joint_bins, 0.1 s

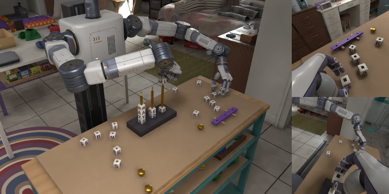R joints 90 17 -80 78 125 -76 -22, 482 63 1019, -41 1 -91, 0 100 0, 19, tips 15 29 124, 24 63 125, 6 63 125, -10 42 56, -22 42 51. L joints 42 73 -48 86 108 -51 -11, 549 399 848, -11 -38 -92, -96 27 0, 36, tips 15 -21 124, 24 -72 125, 6 -72 125, -9 -40 66, -21 -39 59. Torso joints 628. Base. Camera 1189 -668 1564, -63 56 -53, 67 74 -1

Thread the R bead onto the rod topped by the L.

126 129 126 129 128 130 126 10 128 128 128 128 128 128 128 128 128 128 128 128 128 128 128 127 128 127 129 127 130 128 73 128 128 128 128 128 128 128 128 128 128 128 128 128 128 128 128 128 128 128
